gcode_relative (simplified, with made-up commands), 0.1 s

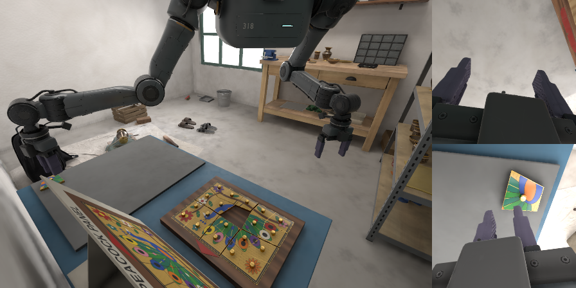R 217 -758 76, 0 1 -100, -49 -87 -1, 29. L 200 276 53, 0 0 -100, 0 -100 0, 94. Base. Camera 845 -269 496, -86 10 -49, 12 99 0

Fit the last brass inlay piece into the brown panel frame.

T1 G91 G1 X-2.8 Y-9.2 Z-2.0 A0.2 B0.0 C-0.4 S28.7
